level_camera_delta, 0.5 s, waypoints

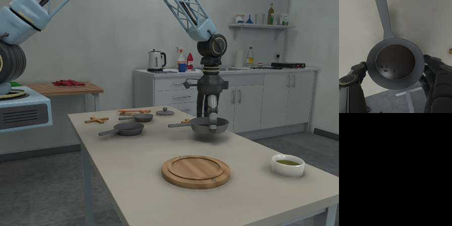R 154 265 1042, 1 100 0, 0 0 100, 145, tips 0 -85 176, 30 77 178, 0 84 179, -30 77 178. Camera 336, 0 22 98, 100 -1 0

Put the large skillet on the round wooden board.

R499494495501500500486t500525504i500487503m500489504r500487502
